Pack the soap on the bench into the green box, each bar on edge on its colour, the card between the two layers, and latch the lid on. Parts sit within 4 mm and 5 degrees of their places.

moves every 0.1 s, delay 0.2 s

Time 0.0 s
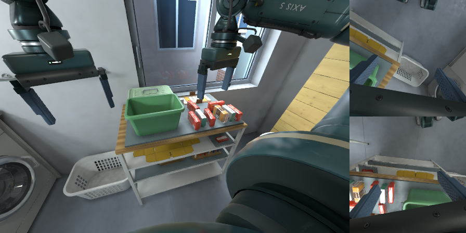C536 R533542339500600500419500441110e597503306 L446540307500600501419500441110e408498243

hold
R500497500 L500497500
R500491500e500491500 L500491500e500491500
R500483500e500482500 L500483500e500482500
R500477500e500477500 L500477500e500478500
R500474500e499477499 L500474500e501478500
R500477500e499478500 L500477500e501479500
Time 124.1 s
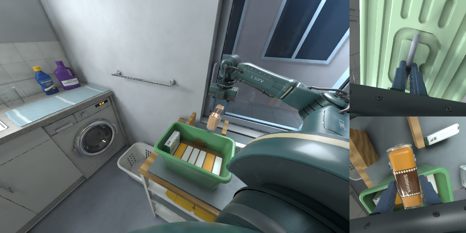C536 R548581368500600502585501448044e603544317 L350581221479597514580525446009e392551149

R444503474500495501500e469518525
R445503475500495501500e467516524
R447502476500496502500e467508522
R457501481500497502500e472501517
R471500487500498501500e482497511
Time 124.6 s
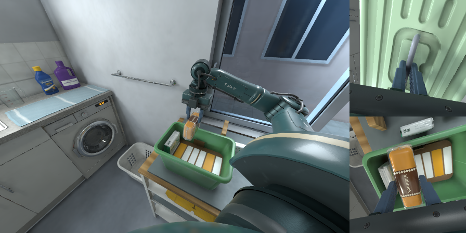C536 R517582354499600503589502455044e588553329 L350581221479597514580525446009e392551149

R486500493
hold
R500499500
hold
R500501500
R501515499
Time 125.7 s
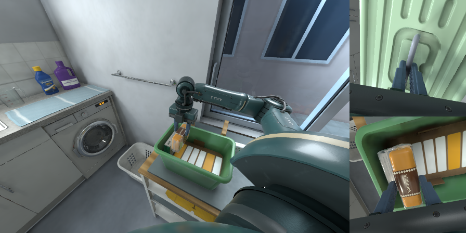C536 R507597349497600503591504458044e581556333 L350581221479597514580525446009e392551149

R499520500
R498513501
R498506501
hold
hold
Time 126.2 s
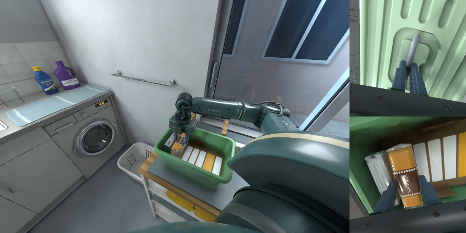C536 R506611349497600503591504458044e582561331 L350581221479597514580525446009e392551149

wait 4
R500497500
hold
hold
R500499499
R500500499500500499510
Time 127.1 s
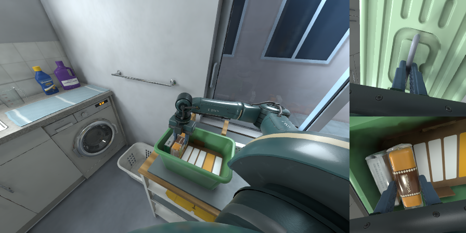C536 R506610349497600503591504458044e582561331 L350581221479597514580525446009e392551149

R500500500500500499506
R501500500
hold
R501498500
R500486500
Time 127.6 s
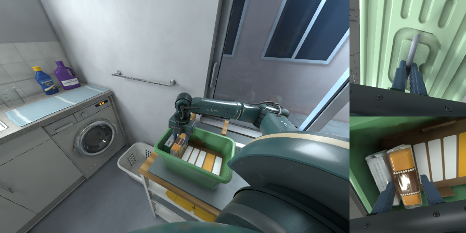C536 R506610349498600503591503458050e581561332 L350581221479597514580525446009e392551149

R500475501500499501500
R505478506501492502500
R512486510501485502500
R518490515500478503500
R522491518500472504500
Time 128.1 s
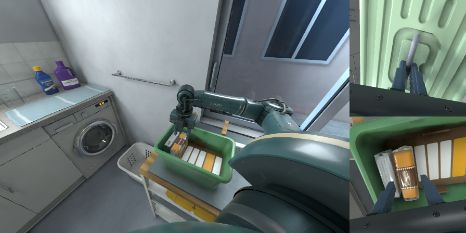C536 R508602351496600503594505466050e582558332 L350581221479597514580525446009e392551149

R524492519500470505500
R523493519500470505500
R523496519500470505500
R524499518499469505500
R524501517499469504500
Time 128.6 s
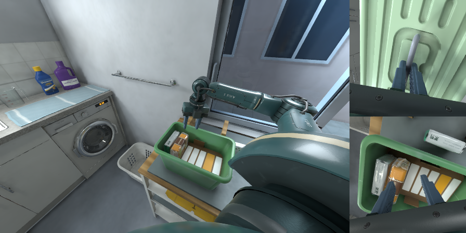C536 R519598361488599498598512518050e592553326 L350581221479597514580525446009e392551149

R524503518498469504500
R524507518497470504500
R524510517497470504500
R523511516498472503500
R521513514498475502500
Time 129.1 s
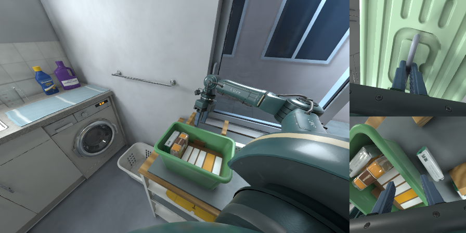C536 R533600371485598484571522567050e594552325 L350581221479597514580525446009e392551149

R515520510498481501500
R509527506499488501500e494505504
R505529503500494500500e496504503
R503525502500497500500
R502515501
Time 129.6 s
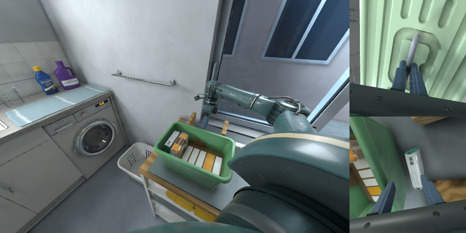C536 R541611377489596475542527587050e590555327 L350581221479597514580525446009e392551149

hold
hold
hold
R504510497499500501500
R507521494498500501500
R507525493
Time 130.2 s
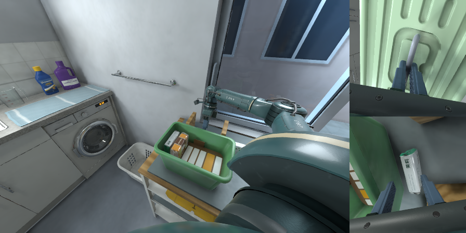C536 R542616377490596475541527587050e589557328 L350581221479597514580525446009e392551149

R505522494499501501500
R503520494
R501518495
R499517495
R498515496
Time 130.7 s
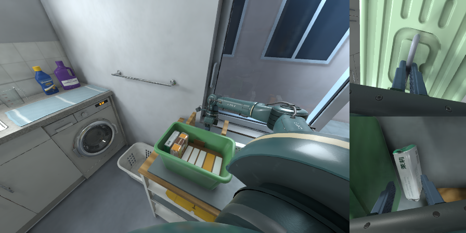C536 R544628374488595472541530586050e590559326 L350581221479597514580525446009e392551149

R498509497
hold
hold
R500500500500500500460
R500500500500500500460
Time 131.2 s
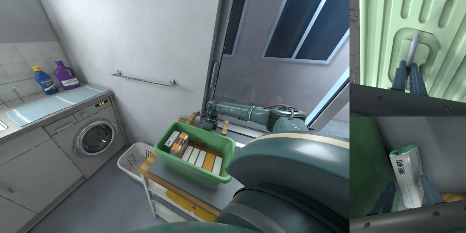C536 R544634372488595472541530586050e590561326 L350581221479597514580525446009e392551149

R500500500500500500460
R500500500500500500461
R500500500
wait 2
R500482500
R499462500
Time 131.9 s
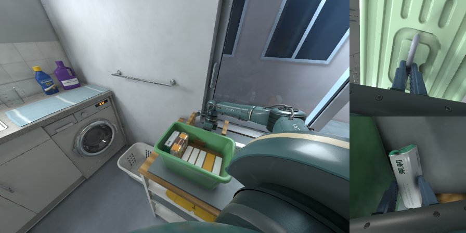C536 R544634372488595473541530586039e590561326 L350581221479597514580525446009e392551149

R499446500
R499439500
R500438501
R500439500
R498443498500503500500
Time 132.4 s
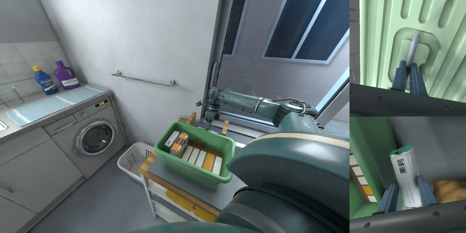C536 R544613372488596473541530586037e593554325 L350581221479597514580525446009e392551149

R495448496500507501500
R490462490499515501500
R486479484498523501500
R482491481497528502500
R480498480497530503500
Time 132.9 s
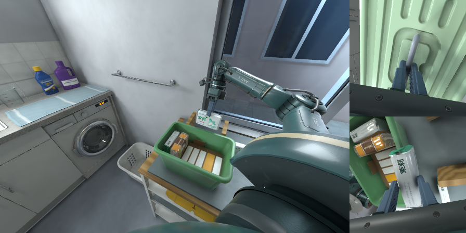C536 R541584370485595475552530580037e594549325 L350581221479597514580525446009e392551149

R480500480498531503500
R480500480499531503500
R480500480499532503500
R481501481499532503500
R481502482499531503500
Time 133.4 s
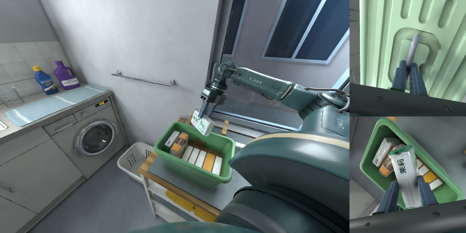C536 R531583359468594485585535539037e604544316 L350581221479597514580525446009e392551149

R481502482500531504500
R482503482500531504500
R484503482500530503500
R487502486500524502500
R491501490500516502500
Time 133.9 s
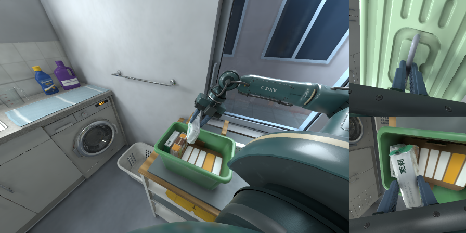C536 R521584348459591508590542485037e610537307 L350581221479597514580525446009e392551149

R495500495500508502500
hold
hold
R501506500497500494500
R502513500495501488500
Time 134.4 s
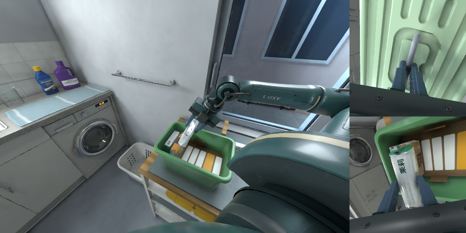C536 R516585343460590519581545463037e610537307 L350581221479597514580525446009e392551149

R501520501495501489500
R501525500496500493500
R501532499498500496500
R500536500
R500533500
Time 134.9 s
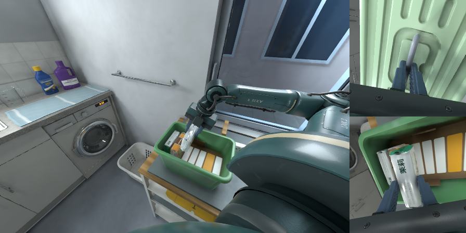C536 R517593344474596513587529459037e604544315 L350581221479597514580525446009e392551149

R499527500
R498519500
R498513500
R500507500
R500501500
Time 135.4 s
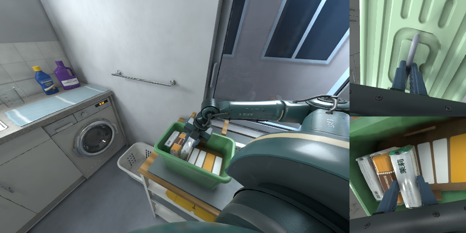C536 R516610344475596513587528459037e602547317 L350581221479597514580525446009e392551149

hold
hold
R500500500500500500510
R500500500500500500506
hold
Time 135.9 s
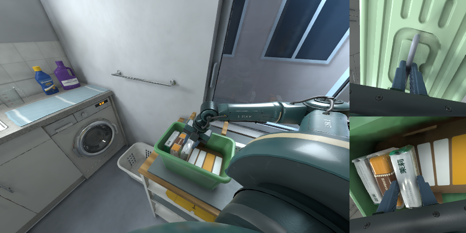C536 R516612344475596513587528459037e602548317 L350581221479597514580525446009e392551149

hold
R500498500
R500485500
R501472500
R501471499
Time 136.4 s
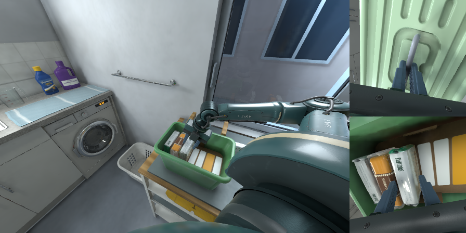C536 R516611344475596513587528459043e602548317 L350581221479597514580525446009e392551149

R500476499
R500486500
hold
hold
hold
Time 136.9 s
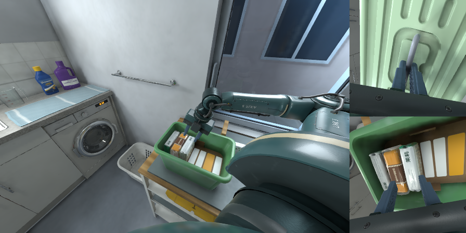C536 R516599344475596513587528459043e603546317 L350581221479597514580525446009e392551149

hold
hold
R500501500
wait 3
B500500497
B501501488
